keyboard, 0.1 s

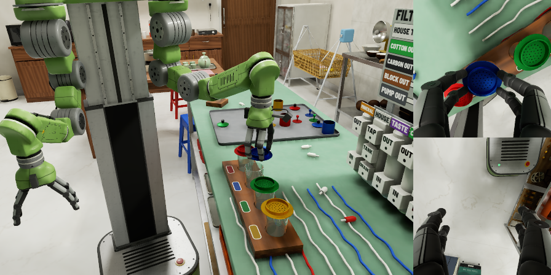R -468 521 680, 0 100 0, 92 0 39, 126, tips 18 -74 147, 18 74 147, -18 74 147, -18 -74 147. L 145 438 829, 0 100 1, -46 1 -89, 53, tips 19 34 146, 18 -35 146, -18 -35 146, -18 36 146. Base. Camera 579, -2 42 91, 100 4 0

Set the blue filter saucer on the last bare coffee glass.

L> a3 f6 s3 e1 x15
